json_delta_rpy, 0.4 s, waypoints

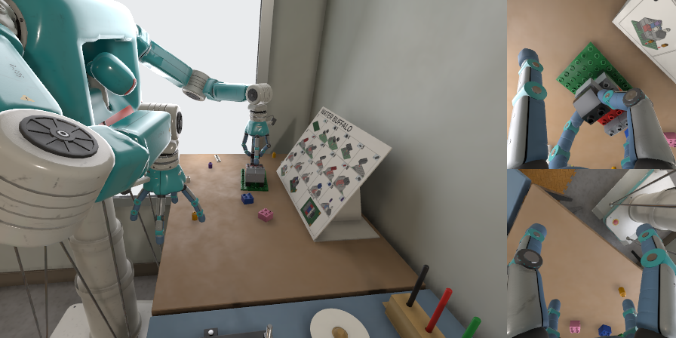R 273 -201 111, 0 1 -100, 0 100 1, 126, tips 0 -73 123, 72 0 123, 0 72 123, -72 0 123. L 490 231 94, 0 -1 -100, 100 -2 0, 25, tips 0 19 122, 81 0 120, 0 -19 122, -81 0 120. Base. Camera 410 -724 478, 7 90 -42, 100 -5 6

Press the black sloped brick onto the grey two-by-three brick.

{"right": {"position": {"x": 0.0, "y": 0.2, "z": -0.2}, "rotation": {"roll": -0.6, "pitch": 0.1, "yaw": 0.1}}, "left": {"position": {"x": -0.7, "y": 0.1, "z": -5.3}, "rotation": {"roll": 0.4, "pitch": -0.2, "yaw": -0.4}, "grip": 0.08, "thumb": {"thumb_x": 0.0, "thumb_y": -28.7, "thumb_z": -20.0}, "index": {"index_x": 3.9, "index_y": 0.0, "index_z": -3.1}, "middle": {"middle_x": 0.0, "middle_y": 40.9, "middle_z": -34.0}, "ring": {"ring_x": -4.1, "ring_y": 0.0, "ring_z": -2.9}}, "base": {"forward": -0.8, "left": 0.0, "turn_left": 0.0}}
